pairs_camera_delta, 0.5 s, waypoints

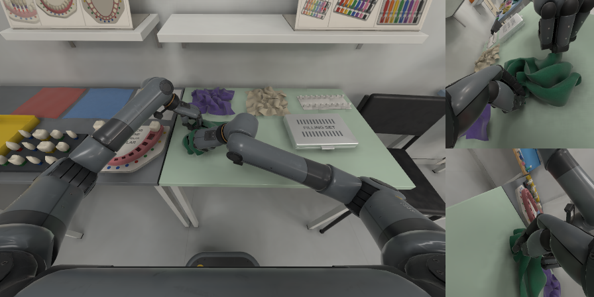R -73 0 625, -15 24 96, -99 -8 -13, 0, tips 12 52 119, 23 37 119, 6 47 66, -14 43 56. L -126 -84 706, 1 62 78, -98 15 -11, 0, tips 17 -43 121, 24 -55 124, 6 -52 122, -14 -43 57. Base. Head 0 52. Camera 1301, 0 -61 -79

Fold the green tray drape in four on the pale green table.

R: position x=+15 y=-12 z=-31 thumb thumb_x=+9 thumb_y=+16 thumb_z=-8 index index_x=-1 index_y=-12 index_z=-8 middle middle_x=+0 middle_y=-1 middle_z=-1 ring ring_x=+0 ring_y=-1 ring_z=+1 | L: position x=-6 y=-19 z=-24 rotation rx=+0.0 ry=-0.1 rz=+0.1 thumb thumb_x=+4 thumb_y=-24 thumb_z=-12 index index_x=-1 index_y=+15 index_z=-6 middle middle_x=+0 middle_y=+10 middle_z=-5 ring ring_x=+0 ring_y=+0 ring_z=+0 | base forward=+0 left=+0 turn_left=+0.0
